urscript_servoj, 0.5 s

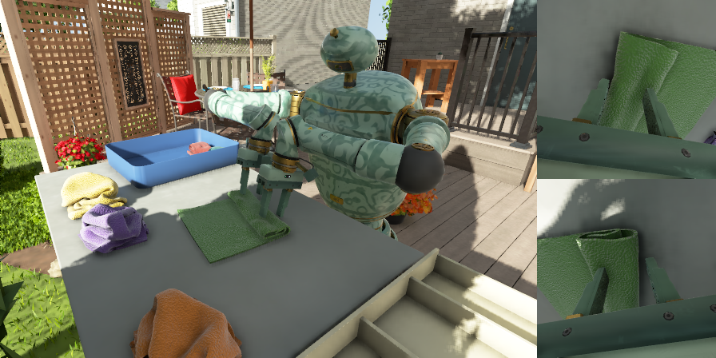R joints 114 28 -94 122 -133 102 157, 488 -66 838, 26 5 -96, -96 8 -26, 49. L joints 108 30 -86 115 111 -108 23, 526 77 840, 25 -5 -97, 96 -10 25, 44. Torso joints 152. Base. Camera 975 620 1232, -58 -72 -39, -78 62 1
servoj([1.9983, 0.4966, -1.6372, 2.1278, -2.3226, 1.7837, 2.7356]) # right
rq_move(142) # right
servoj([1.8792, 0.5178, -1.5070, 1.9997, 1.9402, -1.8891, 0.4049]) # left
rq_move(153) # left
set_torso([0.152])
set_base([0.000, 0.000, 0.0000])

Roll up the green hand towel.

servoj([1.9735, 0.4912, -1.6936, 2.1398, -2.3955, 1.7422, 2.7919]) # right
rq_move(181) # right
servoj([1.8194, 0.5250, -1.5176, 2.0132, 1.8266, -1.8560, 0.3956]) # left
rq_move(188) # left
set_base([0.000, 0.000, -0.0001])
